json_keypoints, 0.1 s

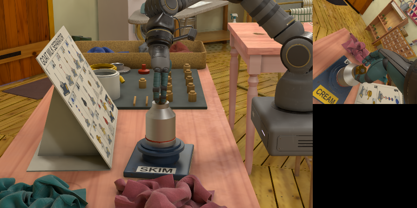R 453 281 993, 1 -2 -100, 10 99 -2, 39, tips 13 13 104, 17 65 105, 3 65 105. Base. Camera 462 1432 1343, 0 -95 -31, -100 0 0
{"arm": {"points": [451.8, 282.6, 1112.9, 449.5, 251.1, 993.4, 455.6, 310.0, 992.4], "thumb": [12.9, 13.2, 104.5], "index": [17.4, 65.1, 105.2], "middle": [3.2, 64.9, 105.0]}, "base": [0.0, 0.0, 0.000]}

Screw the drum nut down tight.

{"arm": {"points": [453.1, 277.1, 1112.3, 467.1, 255.4, 992.3, 439.0, 299.2, 992.4], "thumb": [13.0, 18.2, 104.5], "index": [17.4, 60.1, 105.2], "middle": [3.2, 59.9, 105.0]}, "base": [0.0, 0.1, 0.000]}
